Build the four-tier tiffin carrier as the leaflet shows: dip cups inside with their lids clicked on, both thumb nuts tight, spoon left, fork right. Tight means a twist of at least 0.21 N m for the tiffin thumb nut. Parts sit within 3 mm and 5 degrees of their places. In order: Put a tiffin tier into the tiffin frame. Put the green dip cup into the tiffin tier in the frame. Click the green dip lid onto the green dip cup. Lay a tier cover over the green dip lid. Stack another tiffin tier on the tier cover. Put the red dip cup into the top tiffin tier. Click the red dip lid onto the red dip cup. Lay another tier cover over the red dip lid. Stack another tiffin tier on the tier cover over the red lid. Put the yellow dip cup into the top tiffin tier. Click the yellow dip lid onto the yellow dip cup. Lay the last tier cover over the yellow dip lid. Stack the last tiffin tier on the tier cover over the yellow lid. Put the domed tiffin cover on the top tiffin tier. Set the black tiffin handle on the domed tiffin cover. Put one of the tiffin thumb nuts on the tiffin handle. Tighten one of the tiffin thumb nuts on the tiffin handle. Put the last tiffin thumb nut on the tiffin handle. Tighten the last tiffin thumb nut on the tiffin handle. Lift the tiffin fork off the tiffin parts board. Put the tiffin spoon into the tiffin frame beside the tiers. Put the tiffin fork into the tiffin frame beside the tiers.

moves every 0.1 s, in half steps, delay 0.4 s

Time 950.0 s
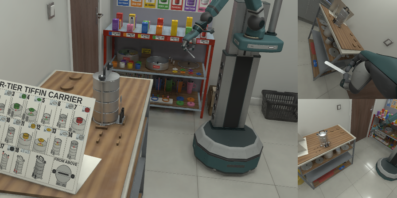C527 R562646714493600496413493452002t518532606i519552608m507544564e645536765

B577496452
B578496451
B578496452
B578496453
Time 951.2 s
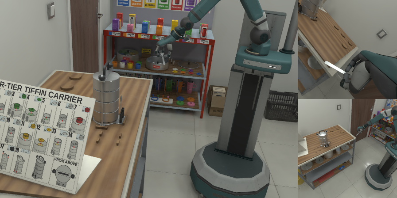C527 R520646679493600499401493490002t518532606i519552608m507544564e617536692

B558498465
B553498468
B548498470
B543498473
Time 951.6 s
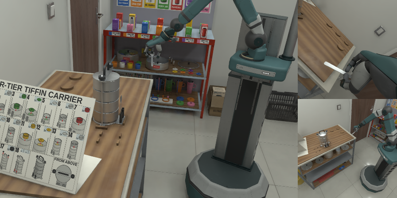C527 R505646672493600500400493503002t517531607i520551607m507544564e602536673

B538499478
B533499481
B527499484
R500498500t500504498i500497499 B521499487
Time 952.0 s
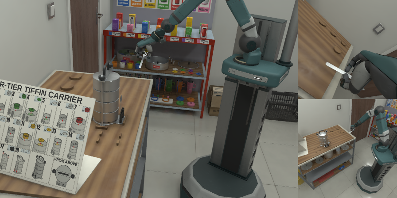C527 R492646668493600501401493513001t517531607i520551606m507544564e590536660

B516499492
B510499495
hold
R502500500
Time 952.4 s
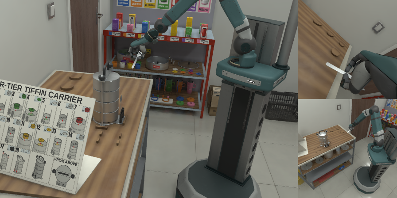C527 R484646666493600502402493519001t517531607i520551606m507544564e581536651

hold
hold
hold
hold
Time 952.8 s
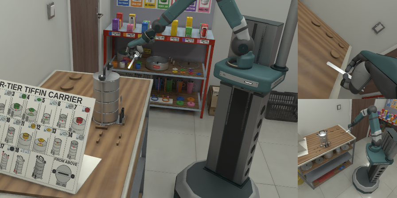C527 R481646664493600502402493520001t517532608i519551607m507544564e578536648

hold
hold
hold
R494506478500496500500t501503496i501497500 B500500500
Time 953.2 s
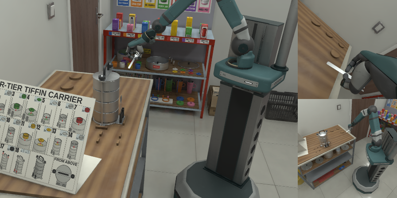C527 R481646665493600502402493520001t517532608i519551607m507544564e578536649

R488512459500492500500
R485516446500488500500
R485516444500488500500
R484516441500488500500
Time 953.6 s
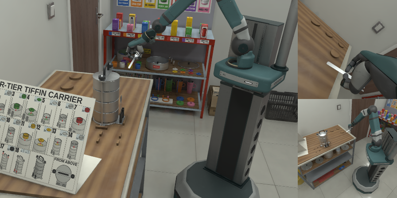C527 R481646665493600502402493520001t517532608i519551607m507544564e577536648

R484516441500488500500
R484518441500490500500
R486518442498490500500
R485518444500490500500t500501499i500495496
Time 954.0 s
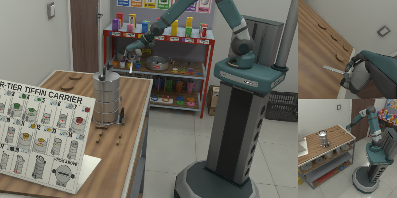C527 R479649654493600501401493512000t518533606i520553610m507544564e574538645

R485520444500488500500
R485524444500490500500
R489528445500490500500
R489530446500490500500
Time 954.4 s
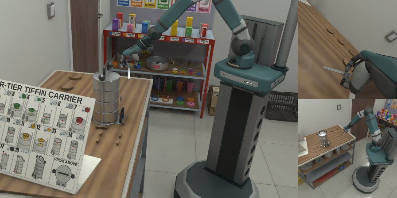C527 R476653642493600500400493505000t518533606i520553610m507544564e570541642

R491532449500490500500
R492534449500492502500
R492536451500492502500
R494536454500492500500
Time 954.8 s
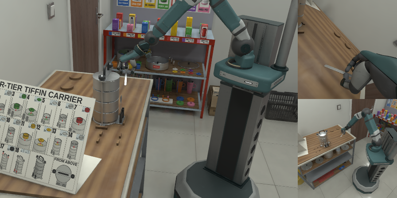C527 R473658633493600500400493498001t518533606i519553609m507544564e567544639

R493530458500492500500
R496518472
hold
hold
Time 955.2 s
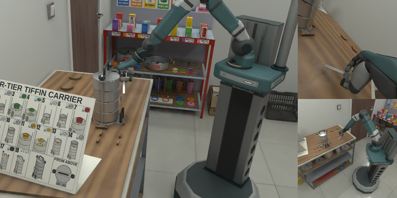C527 R471666622493600500401493490001t518533606i519553609m507544564e560550634

hold
Rt500501499i501494496
hold
hold
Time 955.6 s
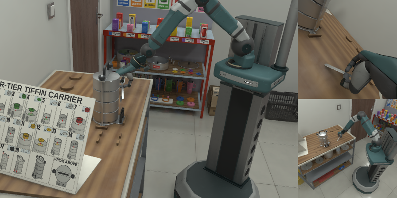C527 R470669617493600499401493488001t518533606i519553609m507544564e559551632

R500506500
R500514500
R500518500
R500518500
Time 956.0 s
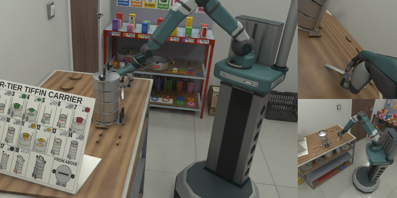C527 R470669617493600499401493488001t518532607i519552609m507544564e559551632

R500516500
R500516500
R500516500
R500516500
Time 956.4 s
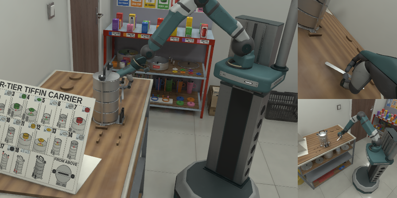C527 R470672617493600499401493488001t518532607i519552608m507544564e557553632

R500516500
R500514500
R500510500
hold
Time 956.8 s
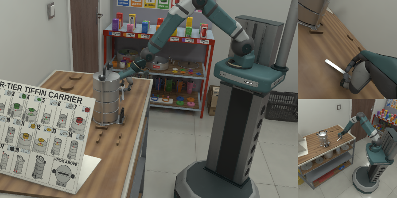C527 R470675617493600499401493488001t518532607i519552608m507544564e556555632

hold
hold
hold
Ri501496498
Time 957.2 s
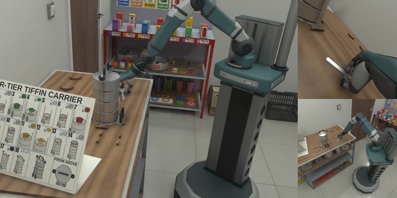C527 R470677617493600499401493488001t518532607i519552608m507544564e554557631

Rt500501499i500499499
Rt500499500i500501500
Rt500496501i499503500
Rt500494502i500505500
Rt499491501i498515500m500499504
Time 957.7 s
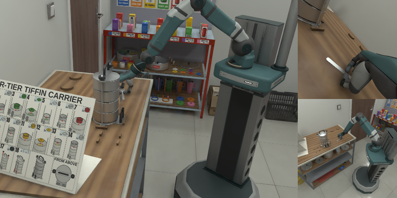C527 R470678617493600499401493488001t518532607i520552609m507544564e554557632

Rm500499507
Rt499493500m500499507
Rt499496499i499503499m500500506
hold
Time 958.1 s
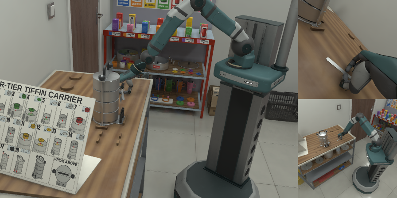C527 R470678617493600499401493488007t518528607i519556608m507544564e554557632

Rt500499499
R500496500
R500492500t500502500m500500501
Rt501504500
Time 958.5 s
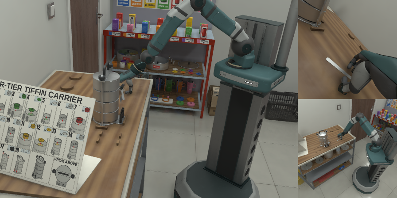C527 R470677617493600499401493488019t517522607i517567608m507543572e554557632

Rt501505500
hold
hold
hold
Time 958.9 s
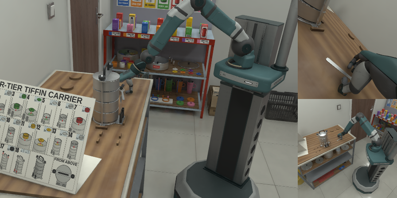C527 R470677617493600499401493488019t517522606i517567608m507543574e555556632

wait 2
R503502495
R506506491
R504510493500500500500
R501512496
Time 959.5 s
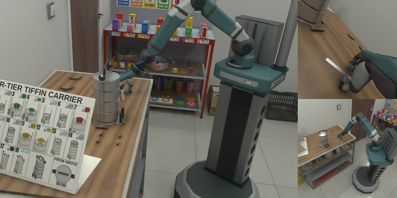C527 R470677617493600499401493488014t517526606i517568608m507543574e555556632

R500508500
hold
hold
hold
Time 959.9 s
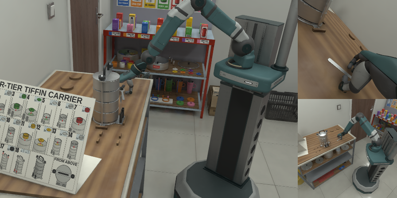C527 R471678616493600499401493487014t517526606i517568608m507543574e554557631

R500506500500500500500
Rt500500501
hold
hold
Rt500500502
hold
Rt500504501i500495500
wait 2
Rt501503500i501495500
Ri501495500
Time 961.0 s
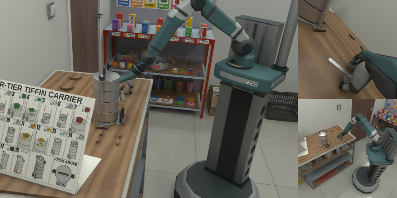C527 R471678616493600499401493487013t517527606i517567608m507543574e554557631

Ri501495500
Rt500502501i500495500
Rt500503501i500495500
Rt500504501i500495500
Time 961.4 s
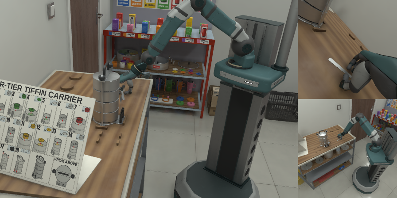C527 R471678616493600499401493487008t517530606i518562608m507543574e554557631

Rt500504501i500495500
Rt500500501i500499500
Rt500501499i500498498m500500499
Rt501503498i501497497m500500497
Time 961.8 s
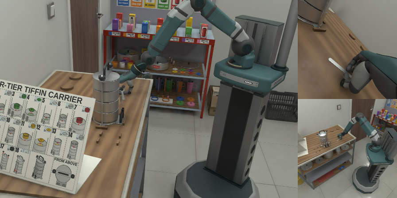C527 R471678616493600499401493487001t517533606i519555608m507543574e554557631

Ri501497498
Ri501496498m500500497
Rm500500497
hold
Rm500500497
R500500500
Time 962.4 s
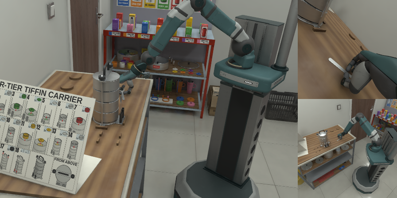C527 R471678616493600499401493487000t518535606i519555608m507543572e554557631

R500494500m500500497
R500490500
R500486500
R500486500m500501498
R500486500
R500484502
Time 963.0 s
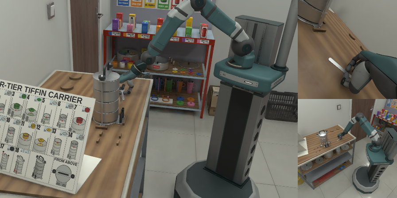C527 R471677616493600499401493487000t518535606i519555608m507543567e555556631

R500484502
R500484500
R500484498
R500482500
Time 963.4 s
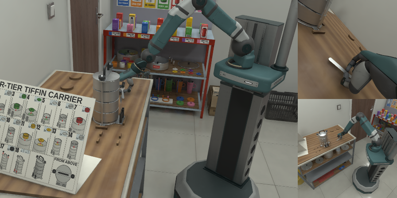C527 R471675616493600499401493487000t518535606i519555608m507544565e556555631

R500484500
hold
hold
hold
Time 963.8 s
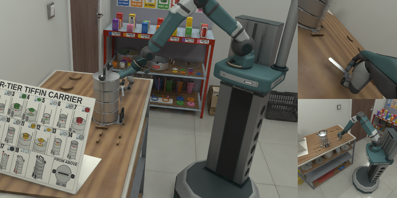C527 R471671616493600499401493487000t518535606i519555608m507544564e558552631

hold
hold
hold
hold
R503496497505494505500
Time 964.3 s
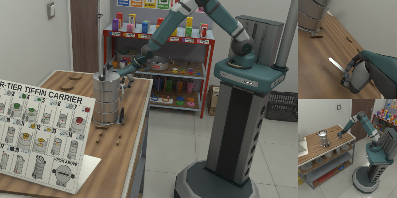C527 R471670616493600499401493487000t518535606i519555608m507544564e559552631

R504490493508488510500
R504486491512482513500
R503486488515480516500
R505486487517478516500
R505484487517478518500
R505484487517480518500
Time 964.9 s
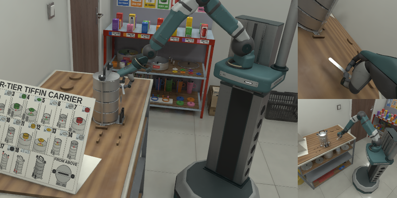C527 R471668615489599502402489482000t518535606i519555608m507544564e559551631

R505484487517480518500
R505486487517480518500
R505486487519480518500
R505484487519482518500
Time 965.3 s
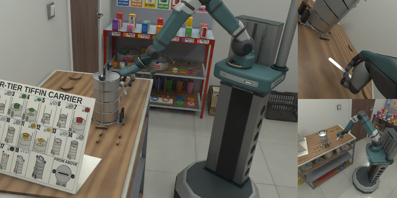C527 R472665613476596511408481465000t518535606i519555608m507544564e561549630

R505484487519482518500
R505484487519482518500
R507486487519484518500
R507486487518484520500
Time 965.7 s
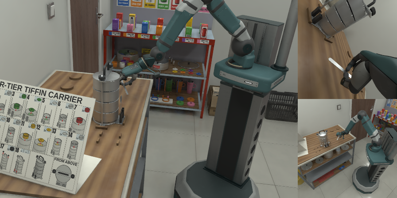C527 R472661610459589519419474448000t518535606i519555608m507544564e563547628

R505486487520484521500
R505486487520484521500
R505484487520486521500
R507484487520486521500
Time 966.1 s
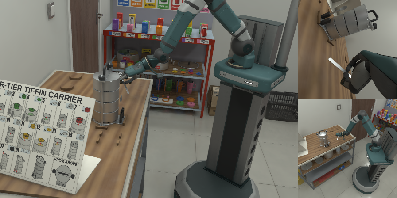C527 R473658608447581524428472437000t518535606i519555608m507544564e564546627

R505484487520486521500
R505486487520488521500
R504486489520488521500
R504486489520488521500
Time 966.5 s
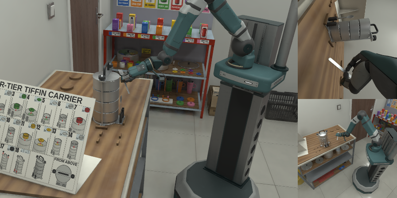C527 R473654606433569528440472425000t518535606i519555608m507544564e565546626

R507486487520490521500
R507486487520490523500t499503498i500496499
R505486487522490523500
R505488487522492523500
